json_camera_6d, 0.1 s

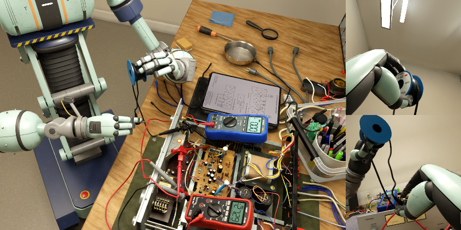R -112 14 909, 79 -6 60, 61 4 -79, 11, tips 15 29 125, 15 65 126, 6 43 75, -10 40 66. L -89 -116 807, -84 35 -41, -33 26 91, 37, tips 15 -20 123, 24 -73 125, 5 -71 125, -10 -43 56. Camera 879, 5 -66 -75
{"right": {"position": [-0.112, 0.014, 0.909], "rotation": [-0.026, -0.997, -0.071, 0.607, 0.040, -0.793], "gripper": 0.011, "thumb": [0.015, 0.029, 0.125], "index": [0.015, 0.065, 0.126], "middle": [0.006, 0.043, 0.075], "ring": [-0.010, 0.040, 0.066]}, "left": {"position": [-0.089, -0.116, 0.807], "rotation": [-0.425, -0.900, 0.097, -0.334, 0.256, 0.907], "gripper": 0.037, "thumb": [0.015, -0.020, 0.123], "index": [0.024, -0.073, 0.125], "middle": [0.005, -0.071, 0.125], "ring": [-0.010, -0.043, 0.056]}}

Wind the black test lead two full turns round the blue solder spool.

{"right": {"position": [-0.111, 0.014, 0.911], "rotation": [-0.026, -0.997, -0.070, 0.607, 0.040, -0.794], "gripper": 0.011, "thumb": [0.015, 0.030, 0.125], "index": [0.015, 0.064, 0.126], "middle": [0.007, 0.044, 0.075], "ring": [-0.010, 0.040, 0.066]}, "left": {"position": [-0.089, -0.117, 0.807], "rotation": [-0.425, -0.900, 0.098, -0.334, 0.256, 0.907], "gripper": 0.022, "thumb": [0.018, -0.045, 0.117], "index": [0.022, -0.060, 0.123], "middle": [0.006, -0.061, 0.122], "ring": [-0.010, -0.042, 0.056]}}
